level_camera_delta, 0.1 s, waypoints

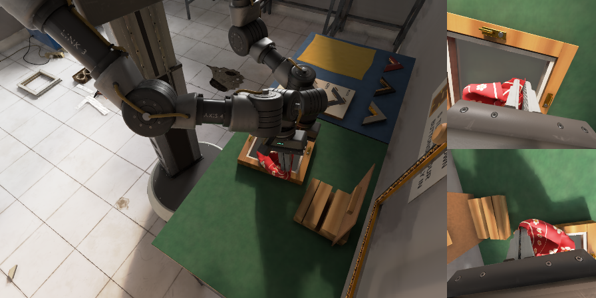R 149 624 383, 17 96 -23, -88 26 40, 2. L 212 720 528, -4 100 2, 91 4 -41, 10. Base. Camera 741, -4 81 58, 100 5 0

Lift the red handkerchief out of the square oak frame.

R500500500500500500499 L496502502501500502497 B500500500
